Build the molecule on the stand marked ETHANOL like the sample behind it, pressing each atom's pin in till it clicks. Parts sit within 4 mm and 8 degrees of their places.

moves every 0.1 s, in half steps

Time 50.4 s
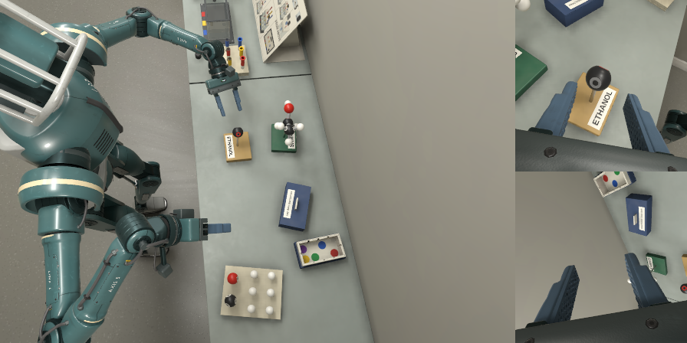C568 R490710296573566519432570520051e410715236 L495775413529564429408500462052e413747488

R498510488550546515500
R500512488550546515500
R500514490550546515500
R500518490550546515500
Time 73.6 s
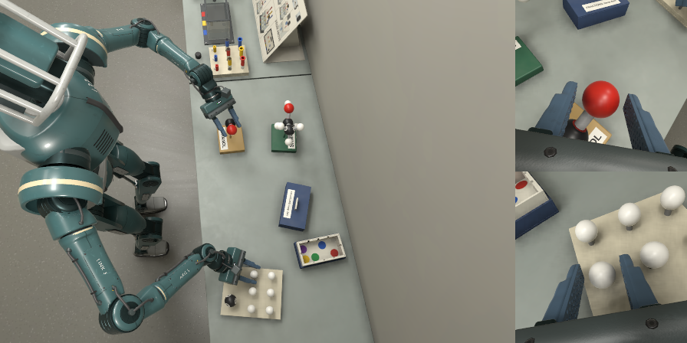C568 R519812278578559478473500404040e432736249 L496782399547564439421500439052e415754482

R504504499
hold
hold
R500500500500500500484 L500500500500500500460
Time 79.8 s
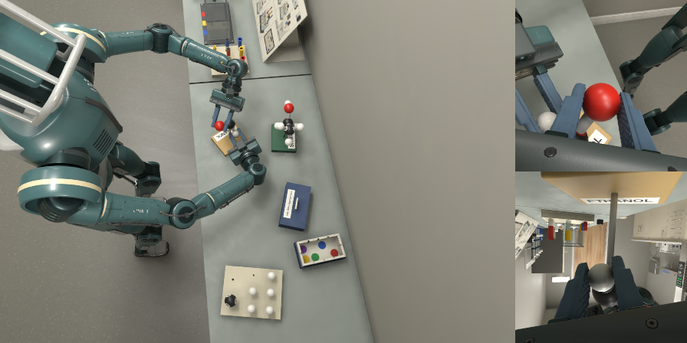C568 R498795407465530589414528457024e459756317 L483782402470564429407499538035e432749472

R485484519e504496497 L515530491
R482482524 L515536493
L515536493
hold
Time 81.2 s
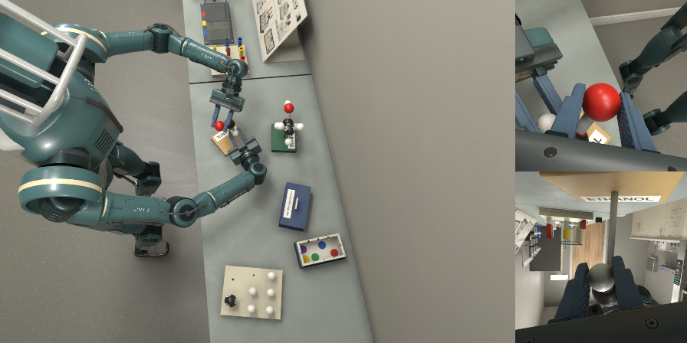C568 R498795408464528589415528456024e459756318 L483782402470564429408499538035e431749472

hold
R502502498
R500502498500500500516
hold
R500500500
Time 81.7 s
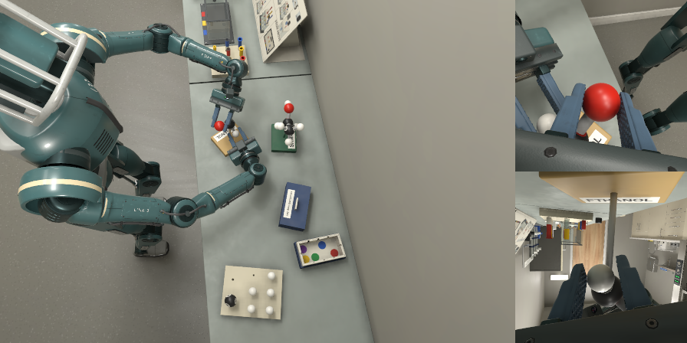C568 R498796407464528589415528457038e459756318 L483782402470564429408499538035e431749472

hold
hold
hold
R503498493
R507496484
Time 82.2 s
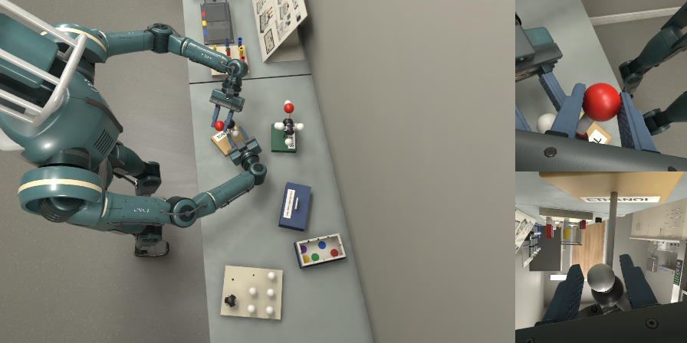C568 R498795407464528589415528456040e459756318 L483782402470564429408499538035e431749472

R513492469
R517488458498500498500
R520492441491502494500 L502500500
R522498429482504489500e509482425 L502500500502496498500
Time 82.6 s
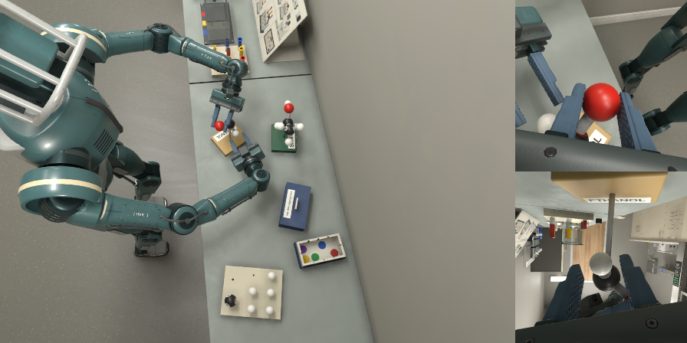C568 R501793399465531588415529456040e460755311 L483782402470564429408499538035e431749472

R521510415470506481500 L506498497502486498500
R519516405461506475500 L511496494500474498500
R515522394452508470500 L518496489500458498500
R518524385448508469500e499442405 L522494488500446500500
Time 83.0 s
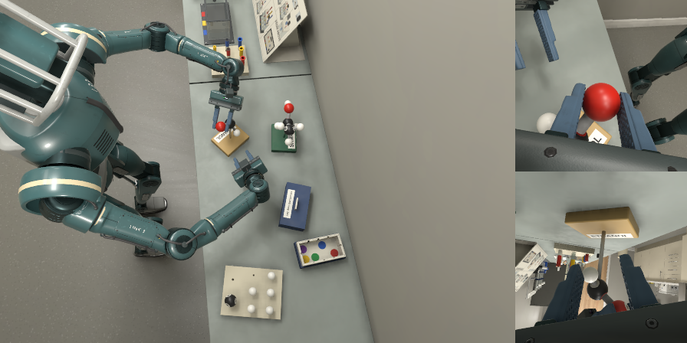C568 R505796380477558578418531452040e460748291 L485783401483564425402499522035e428750476

R518524377445508467500e496434413 L524494487500438500500
R519522370444508470500e492436424 L528496489500436498500
R518520365446508469500e485444432 L529498493500436498500
R517516363446506471500e483450442 L530498495500436500500
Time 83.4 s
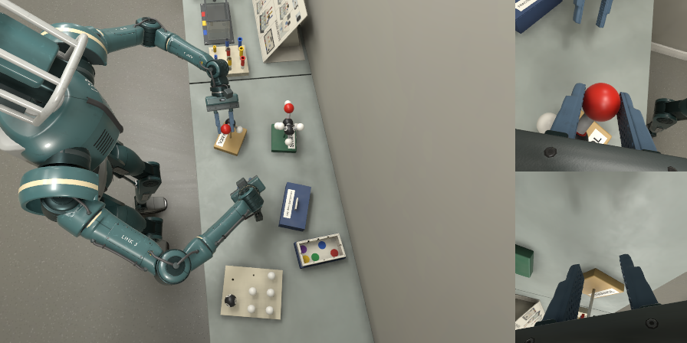C568 R509801353498587549421529446040e458735274 L490783398517564425403499477035e419751481

R517514361446504473500e480454449 L526498499500440500500
R515512359446506473500 L523498502500448500500
R513508359446506473500 L517498503500464500500
R511506360447506475500 L512498500500476500500
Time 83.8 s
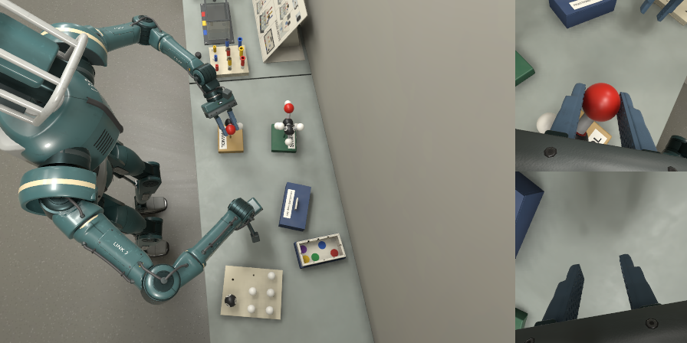C568 R511804324517598513424522439040e454727264 L495783398542564436417499445035e416752483

R509502360447506475500 L506498501500488500500
R505498359447506475500
R501492360445506476500e474482470
R497486362443506476500
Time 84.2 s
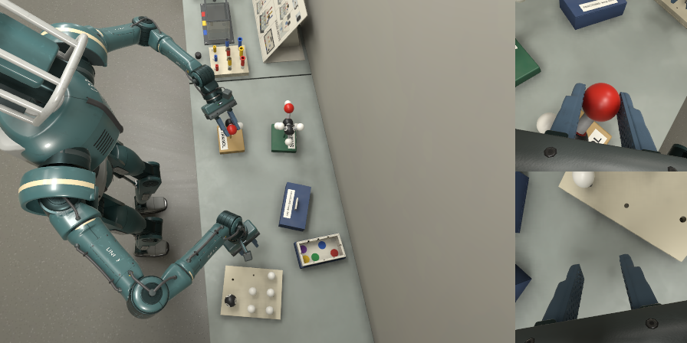C568 R512803295534591476424511437040e448724257 L496782398545564438420499440035e416752483

R494482379447506479500
R492482400456504484500
R493486428469504487500
R496490456480502491500
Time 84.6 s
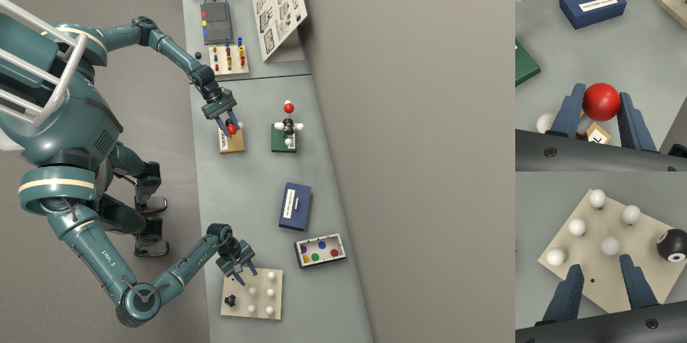C568 R511800274543574448422502437040e444723253 L496782398545564438420499440035e416752483

R496496480489502496500
R499500494
R500500500
hold
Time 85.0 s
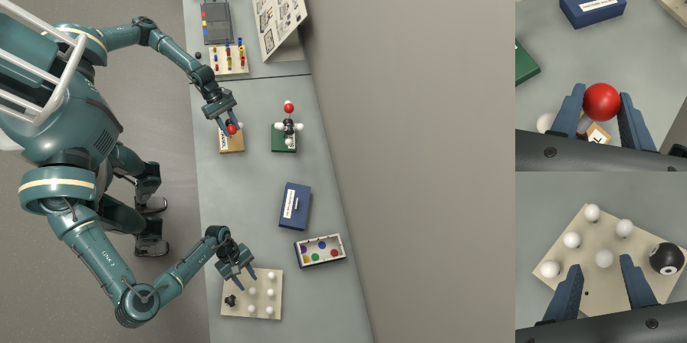C568 R511799271544571444422500438040e443723253 L496782398545564438420499440035e416752483

hold
hold
L498498500
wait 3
R501508496
R504516491
R510530486
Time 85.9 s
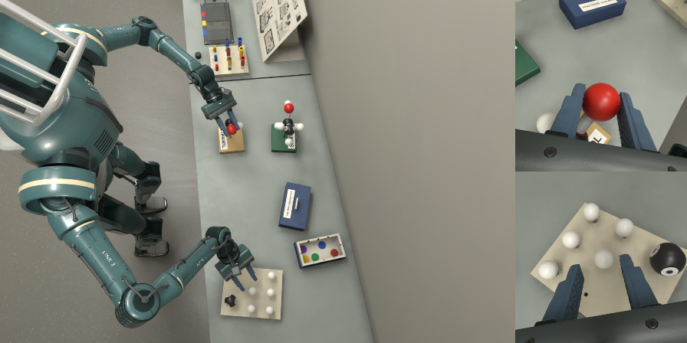C568 R511801270544571445422500438040e443724253 L496782398545564438420499440035e416752483

R515540481
R516542477
R516538477
R515530481
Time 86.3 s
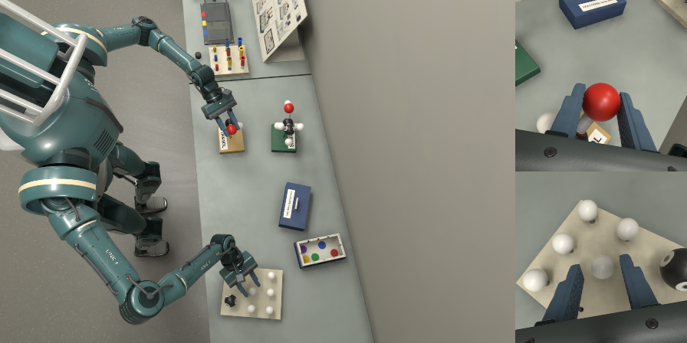C568 R515809266544571444422500438040e445727255 L496782398545564438420499440035e416752483

R512524486
R508516490
R505510493
hold
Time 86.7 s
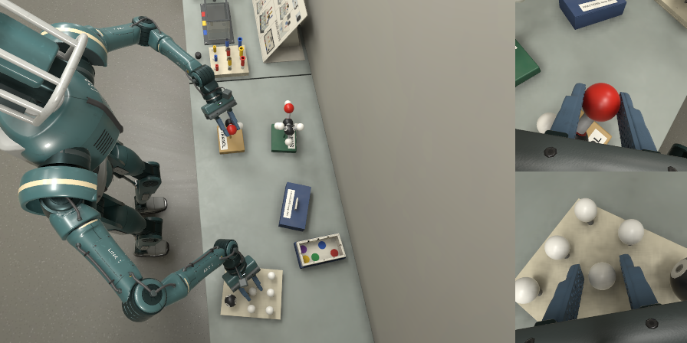C568 R517813263544571445422500438040e446729256 L496782398545564438420499440035e416752483

R500502498
hold
hold
R500498500500500500484
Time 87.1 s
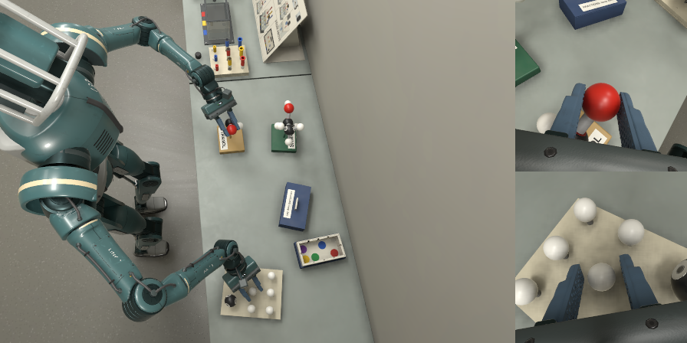C568 R517813263544571445422500438040e446729256 L496782398545564438420499440035e416752483

hold
hold
hold
hold
R500494500
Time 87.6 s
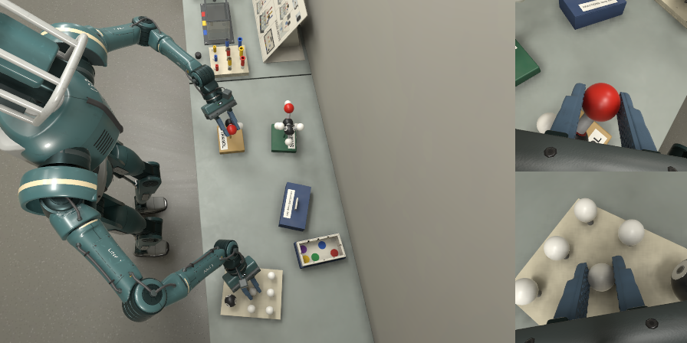C568 R517813263544571445422500438026e446729256 L496782398545564438420499440035e416752483

R500488500
R500470500
R501456504502498500500e491474485
R506448521509498494500e491472485
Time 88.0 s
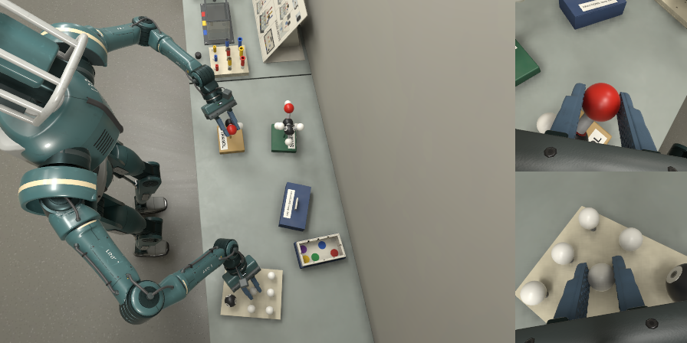C568 R517808263544571445422500437026e444726254 L496782398545564438420499440035e416752483

R510452543519498490500
R516472574534496484500
R521490602545494480500
R519504627557494477500
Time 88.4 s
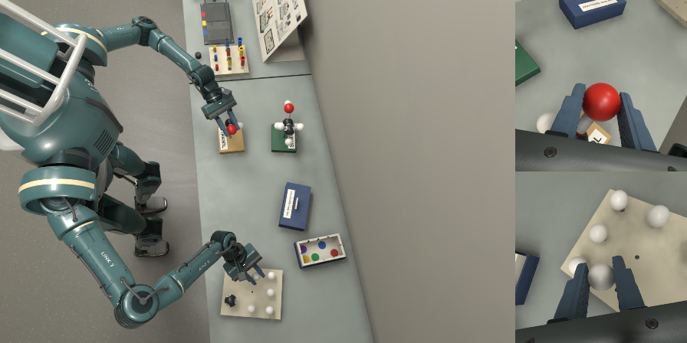C568 R520801277553576462425522438026e443724252 L496782398545564438420499440035e416752483

R518506643563492476500
R511504646565492480500e506518509
R503500648568492483500
R495492649569492487500
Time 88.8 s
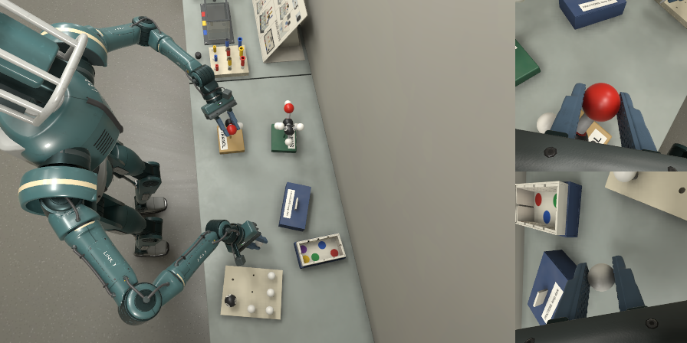C568 R523802307566575501434559453026e444728254 L496782398545564438420499440035e416752483

R486486645570490491500
R477478642568488496500
R468474638569488500500
R459470634568486504500
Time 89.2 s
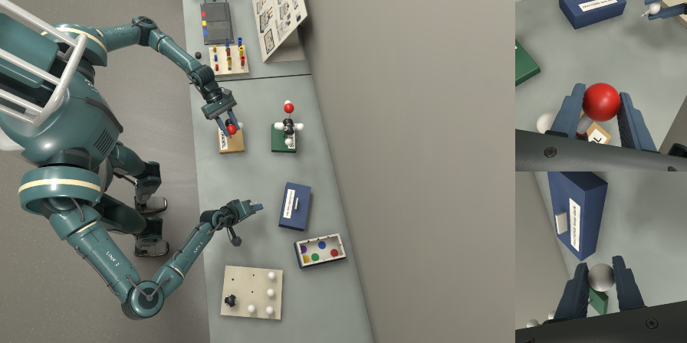C568 R518798337567562541439577483026e443736256 L496782398545564438420499440035e416752483

R452468627568484506500
R445462620567482510500
R437460611565480512500
R431456600564478515500
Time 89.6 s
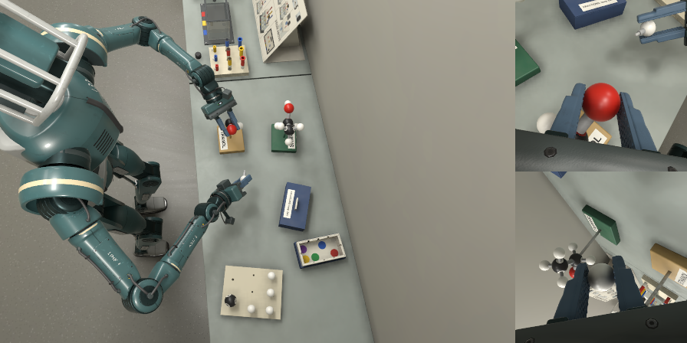C568 R507790362556539573434574512026e439748260 L496782398545564438420499440035e416752483

R425456591562476517500
R429456576556476516500
R436462561545476514500
R451474542532482510500
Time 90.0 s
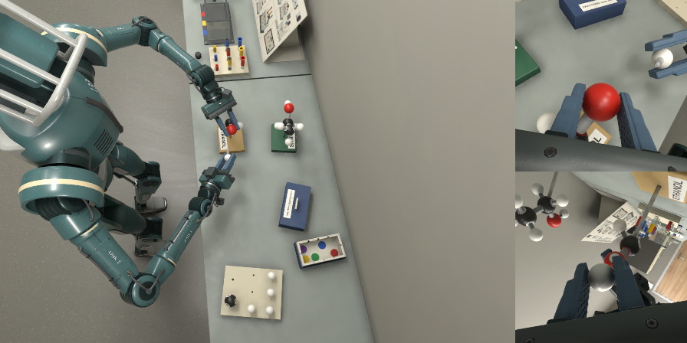C568 R493782378539511591423558526026e435758265 L496782398545564438420499440035e416752483

R468482524521488506500
R484492511511494504500
R494496503
hold
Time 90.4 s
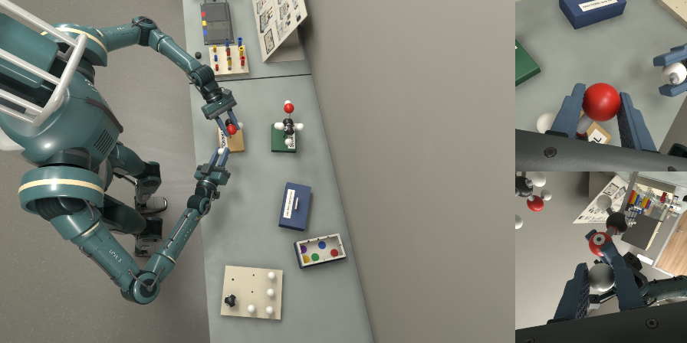C568 R489779382534503594419552527026e435759266 L496782398545564438420499440035e416752483

hold
R507508505500500500490
R515518514500500500490
R524530522500500498490
R531536527
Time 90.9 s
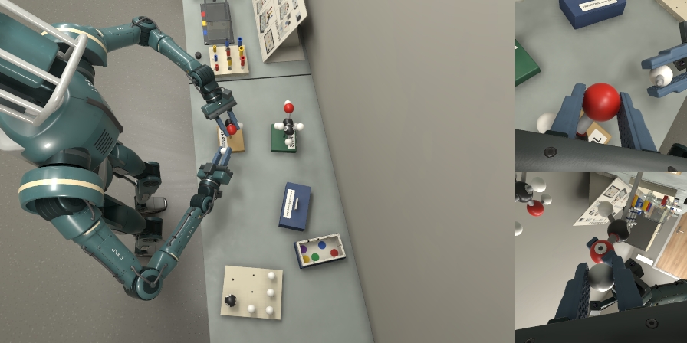C568 R491782384533503594419552527024e437761270 L496782398545564438420499440035e416752483

R532536531
R528526531
R517512525
R507502517
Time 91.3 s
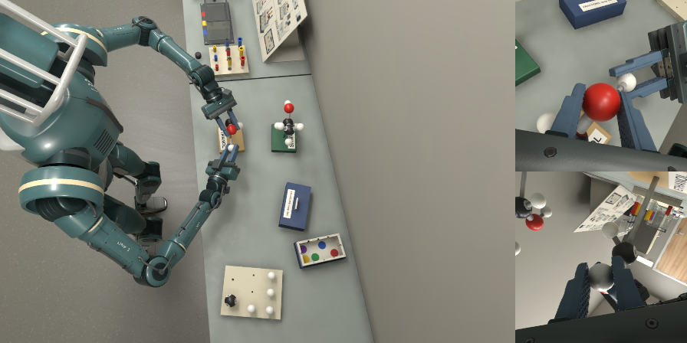C568 R497788390533503594419553527024e441764278 L496782398545564438420499440035e416752483

R504496513
R504494513
R505494515
R503496514
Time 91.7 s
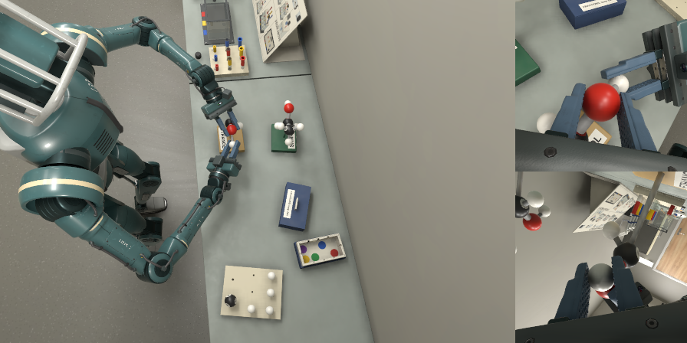C568 R498787393534503594420553527024e442764280 L496782398545564438420499440035e416752483

R500496512
R500494510
R499494508
hold
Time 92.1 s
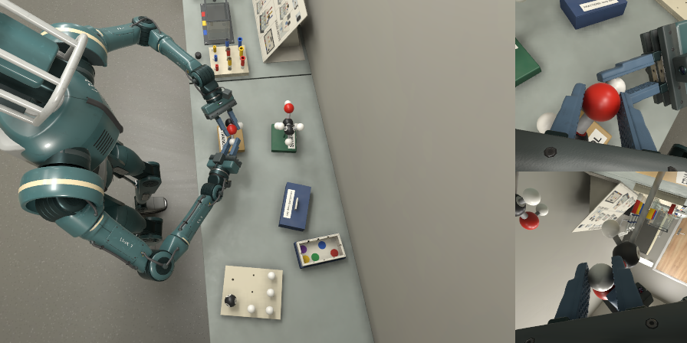C568 R498786395533503594419553527024e443764281 L496782398546564438420499440035e416752483

hold
R499494506 L497502496
R498490513 L499506494
R497486517 L500510488
R496484523502500500500 L499514484
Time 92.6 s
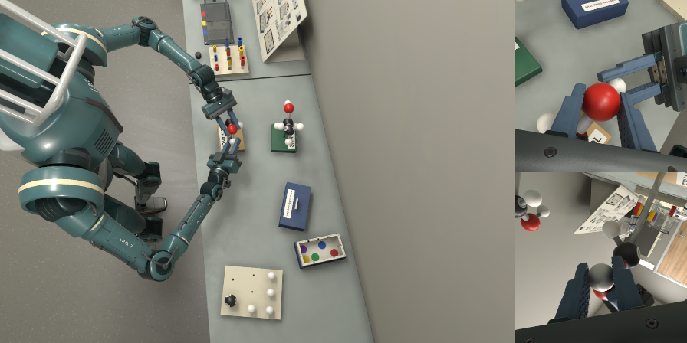C568 R498786395535505594420553527024e443764281 L496783398546564439420499439035e416753483

R495480527 L498516480
R493476530 L498518478
R491476530 L496520476500502500500
hold
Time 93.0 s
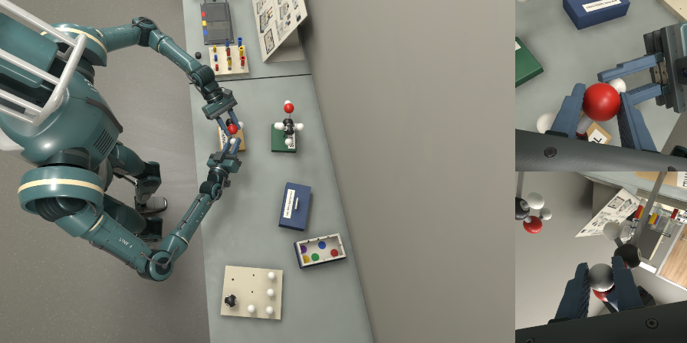C568 R499787395536506593420553528024e443764281 L497783398547564439421500439035e416753482

hold
R490474532 L495522474
R490472534 L497524472
R490472534
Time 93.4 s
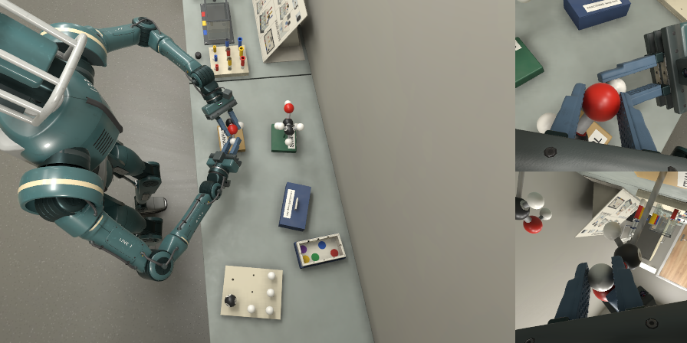C568 R499786395536507593420553528024e443765281 L497783398547564440421500439035e416753482

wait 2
R491478528 L496518478
R492482522 L495514483
R492488514 L494508489
R493492507 L493504495
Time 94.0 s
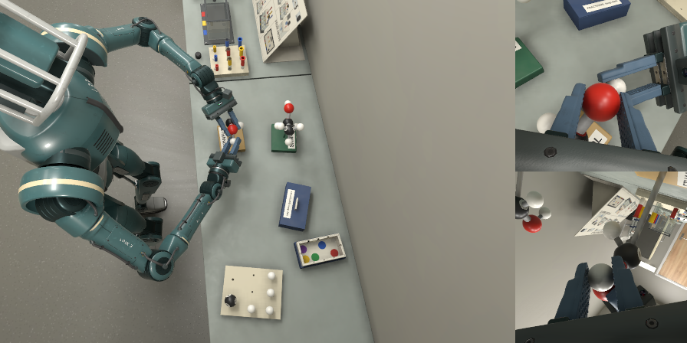C568 R499786395536505593420553528024e443765281 L497783398547564439421500439035e416753483

R496496503 L493502497
R498498500 L496500499
hold
hold
R499500496
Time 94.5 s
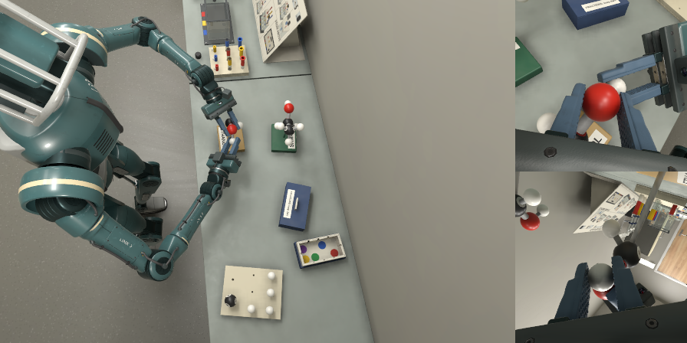C568 R498786396535504594420553528024e442765281 L496783398547564439421500439035e416753483

R501502496
R501502496
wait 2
R502502498
R500502500500500500516
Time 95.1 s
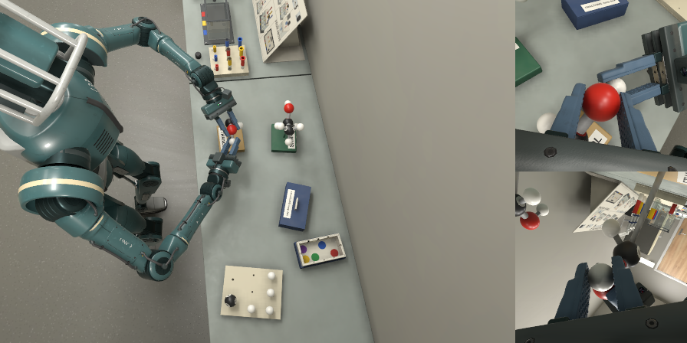C568 R498786395534503594420553528024e442765281 L496783398546564439421500439035e416753483

hold
hold
hold
hold
hold
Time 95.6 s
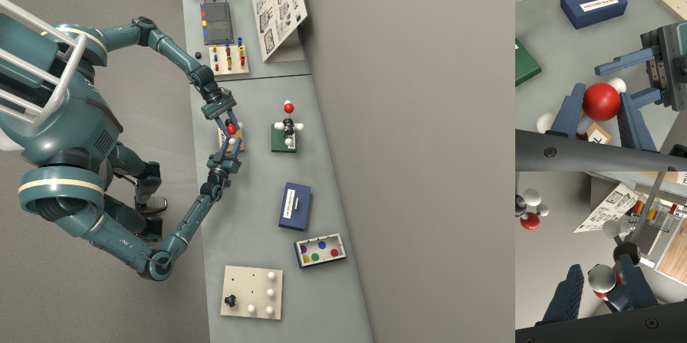C568 R498786395534503594420553528040e442765281 L496783398546564439420500440035e416753483

R497500492
R493500483
R490500465
R489496453498502498500 L500500500500500500515
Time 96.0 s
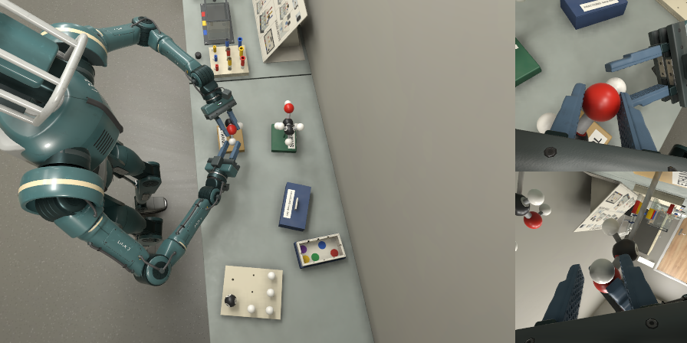C568 R497786390534503594420553528040e441764278 L496783398546564439420500440036e416753483

R500492443491506496500
R518488442482512493500 L500498500
R544484441470520489500
R565480443459526485500
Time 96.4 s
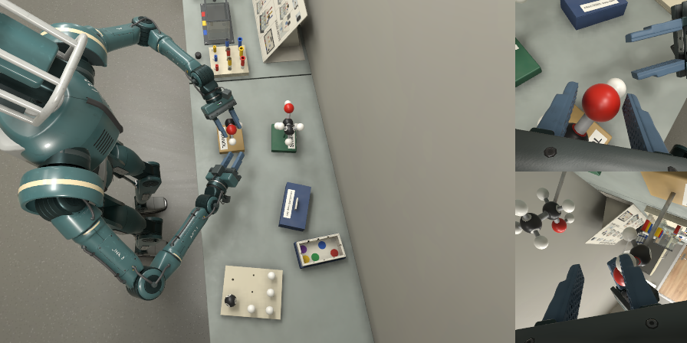C568 R502784378545516588426562527040e438759269 L496782398546564439420500440050e416753483

R576478439450528483500 L497496505
R579480435444530484500 L492490512
R578482425440528485500 L484478521500502500500
R572488418439526487500 L479468530500506500500
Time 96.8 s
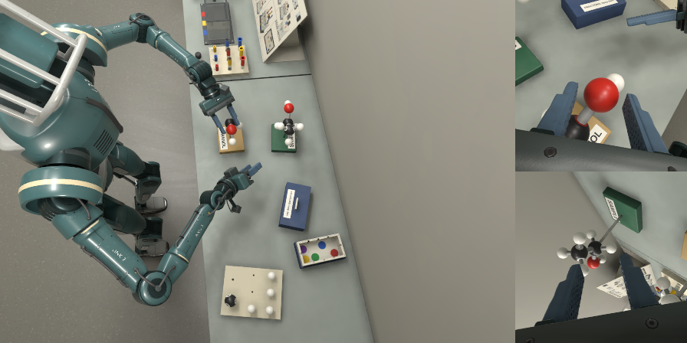C568 R518780364564541565439578512040e446745264 L493779401545564438420500441050e414751485

R565494409437524491500 L482466534500520500500
R556500406438524495500 L489470530500538500500
R548506398436522497500 L502476524500556500500
R542514395435520500500 L509480517500566500500
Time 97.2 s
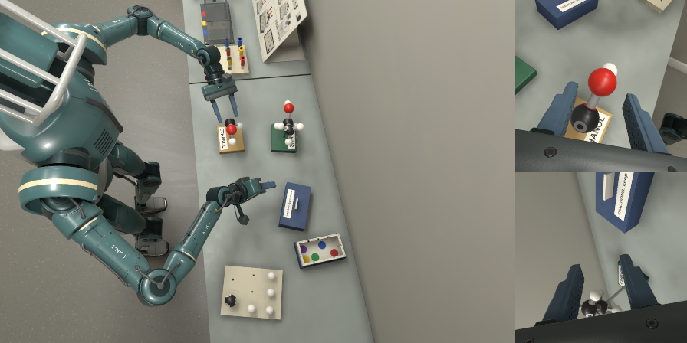C568 R529780344574560531441580485040e451732263 L492774407525564428406500467050e414746488

R533522390436518504500 L514482510500570500500
R525526392436516508500e516472509 L514486508500566500500
R516532389435516510500e517478513 L511488504500552500500
R508534389435516514500e517484517 L507494503500534500500
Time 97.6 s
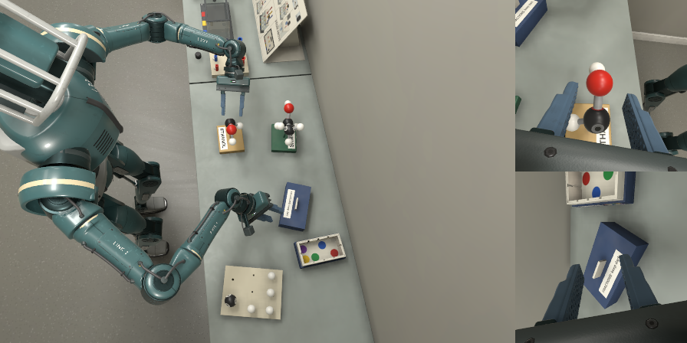C568 R534786321571569492434563459040e455726265 L495771409494564423400500508050e428744479

R498540391438516517500e516496519 L503498504500516500500
R492540392439516521500e516500521 L500500502
R485544395440516525500e517504525
R480540402442516527500e518508529
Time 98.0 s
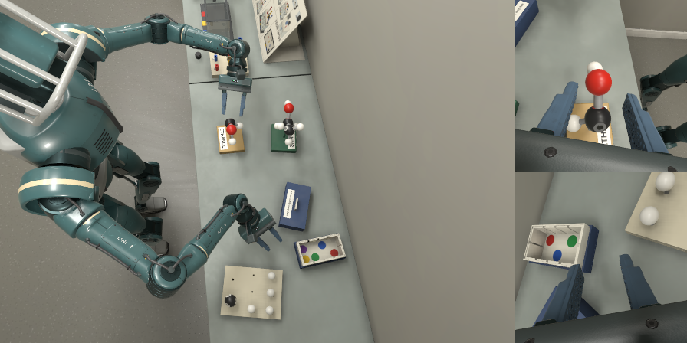C568 R532795298557568454421530446040e458726269 L495770409490564424401500512050e431744477

R476536415450514525500e516514530
R477530431457512522500e513516528
R483522450471510518500
R488514470482506511500
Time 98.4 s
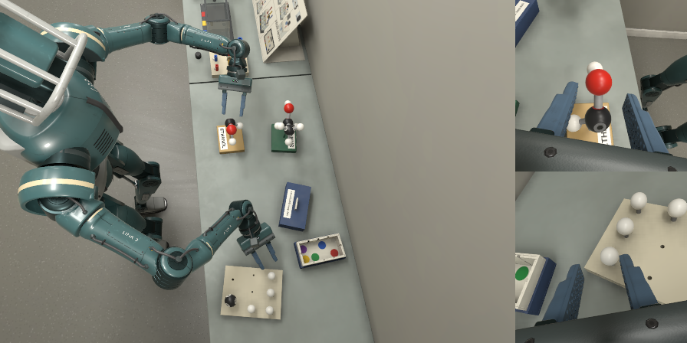C568 R528800285543560432414503448040e461729275 L495770409490564424401500512050e431743477

R494504487491504506500
hold
hold
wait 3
L502502500
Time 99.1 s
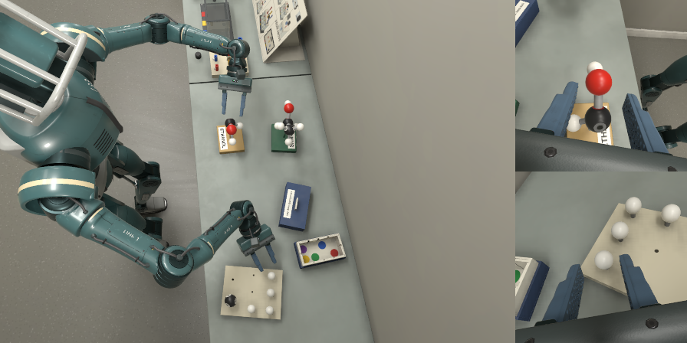C568 R527800285541559430414500449040e461729276 L495770409491564424401500512050e431743477

hold
hold
hold
R503508495 L501506494
R506516489 L500514488
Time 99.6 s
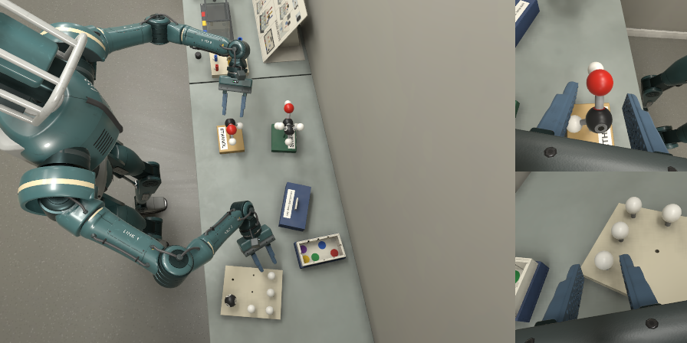C568 R527801284541559430414500449040e461730276 L495771408490564424401500512050e431744477

R511528482 L498526480500502500500
R514536475 L497534472
R515540473500498500500 L496536468
R515534473 L496532468
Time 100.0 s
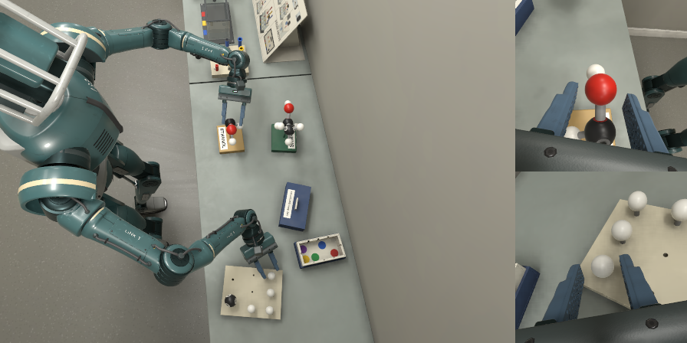C568 R530809279541559430414500449040e461733277 L495778403490564424401500513050e432747474

R514528475 L497526472
R512520479 L498522476
R508514486 L499516484
R505510493 L498510490
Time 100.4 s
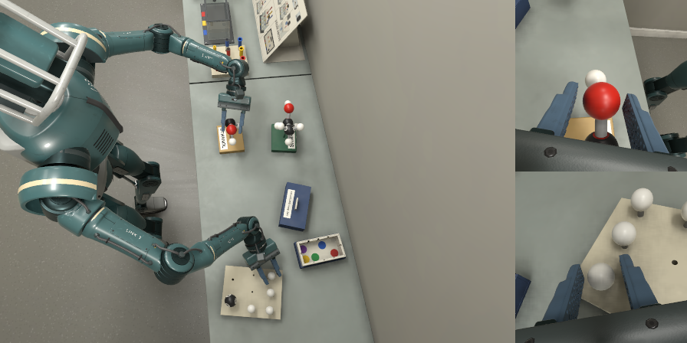C568 R532813275541559430414500449040e460736278 L494782398490564424401500513050e432749472

L499504496
hold
hold
hold
R500500500500500500484 L500500500500502500460
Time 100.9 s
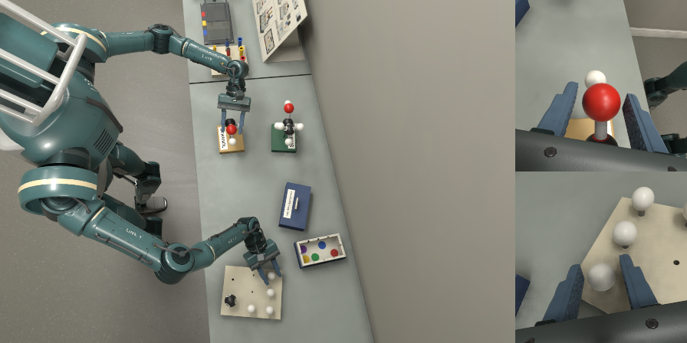C568 R533813275542559431414500449040e460736278 L494782398490564424401500513050e432749472

L500500500500502500460
L500500500500500500460
L500500500500500500461
hold
hold
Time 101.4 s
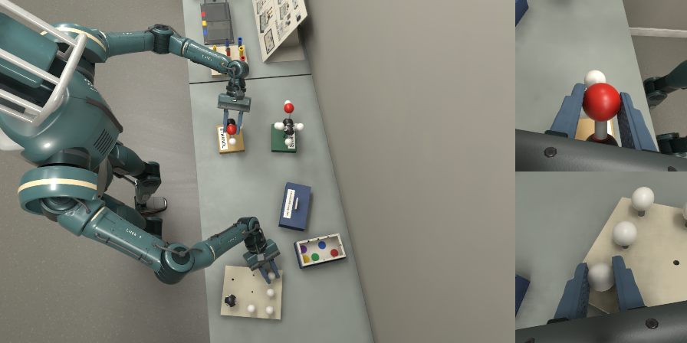C568 R533813275542559431414500449025e460736278 L494782398489564424401500514035e432749471

R500498500
R500494500 L502498500500498500500
R502488500 L504498501500494500500
R502472500 L509496502500482500500
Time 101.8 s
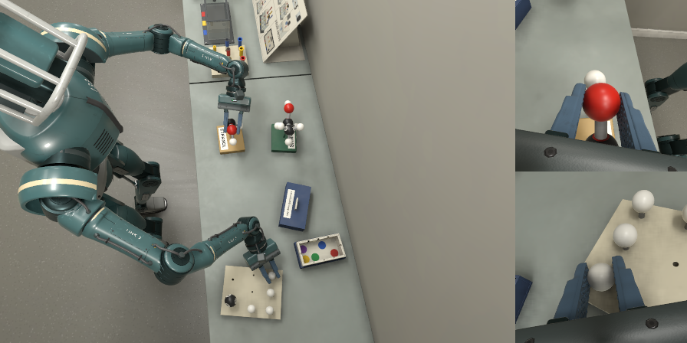C568 R533811275542559431414500449025e460735278 L495782398492564424401500511035e432749472

R500456502502500500500 L513496504500470500500
R501444514508500497500 L520496507500456500500
R500442533517500491500 L524494508500444500500
R500450557530500484500e493466473 L526496511500438500500
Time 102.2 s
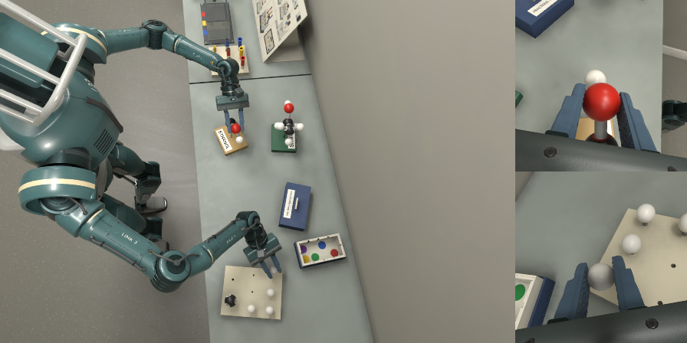C568 R533800280544562436414508449025e459730273 L499782399517564425403500477035e426750477

R501462581543498480500e491474475 L525496516500436500500
R498474602553498476500e490488479 L522498520500436502500
R495480615560500475500e489498482 L520498521498436500500
R490482622563502478500 L518498519498442500500
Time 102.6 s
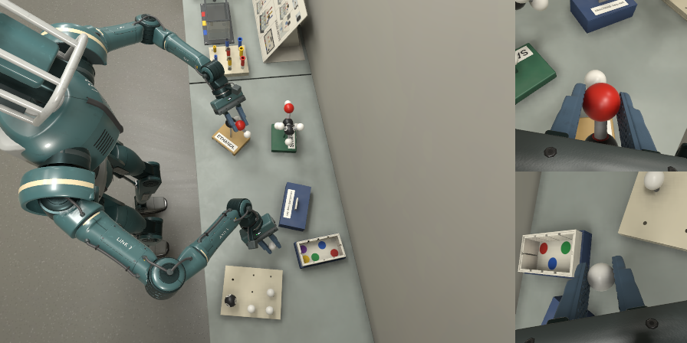C568 R532795301556574463419541458025e457726268 L504782403548565440422501438035e420750483

R485482627566502482500 L513498516498450500500
R478482626567502486500 L511498514500462500500
R472480627567502490500 L506500509500476500500
R467480628566504494500e494518499 L503498506498488500500
